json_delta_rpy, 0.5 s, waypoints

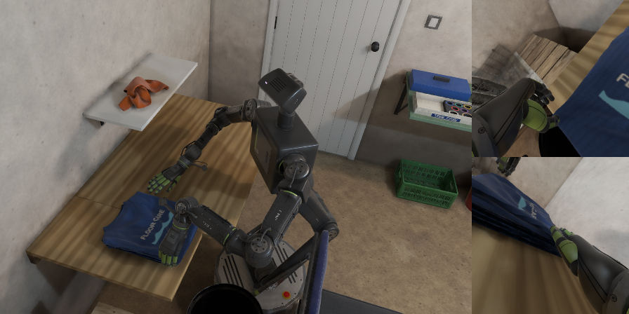R 474 -150 20, 39 24 -89, 75 48 46, 30, tips 55 104 74, 27 143 97, 4 154 102, -18 145 97, -40 123 85. L 521 244 97, -10 -9 -99, -76 -64 13, 32, tips 15 -23 124, 21 -70 125, 4 -71 125, -12 -71 122, -28 -73 109. Base. Camera 628 1110 1327, -27 -71 -65, -95 29 7

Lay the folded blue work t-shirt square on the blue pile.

{"right": {"position": {"x": -0.1, "y": -0.1, "z": 0.3}, "grip": 0.30, "index": {"index_x": -0.1, "index_y": 0.1, "index_z": -0.2}, "middle": {"middle_x": 0.0, "middle_y": -0.3, "middle_z": 0.7}, "ring": {"ring_x": 0.4, "ring_y": -0.1, "ring_z": 0.4}, "little": {"little_x": -0.1, "little_y": 1.0, "little_z": -0.8}}, "left": {"position": {"x": 4.0, "y": -11.2, "z": 25.6}, "rotation": {"roll": 4.7, "pitch": -6.2, "yaw": -11.9}, "thumb": {"thumb_x": -0.1, "thumb_y": -0.2, "thumb_z": -0.1}, "index": {"index_x": 0.0, "index_y": 0.1, "index_z": 0.0}, "middle": {"middle_x": -0.1, "middle_y": -0.4, "middle_z": -0.1}, "ring": {"ring_x": -0.5, "ring_y": -0.4, "ring_z": 0.1}, "little": {"little_x": -0.2, "little_y": 0.3, "little_z": 0.2}}}
